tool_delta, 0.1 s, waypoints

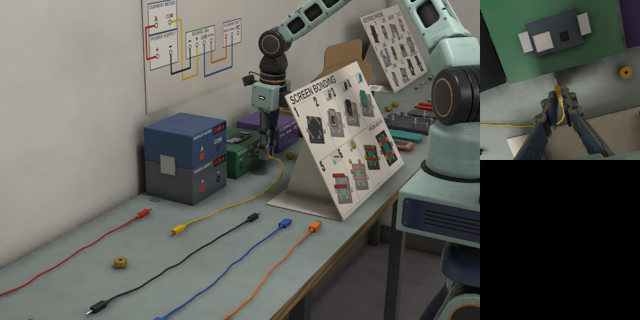R 69 593 1718, -6 100 4, 51 0 86, 11. Base. Camera 659, 0 34 94, 100 0 0

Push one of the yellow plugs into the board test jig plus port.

R500495516500500499490 B500499500
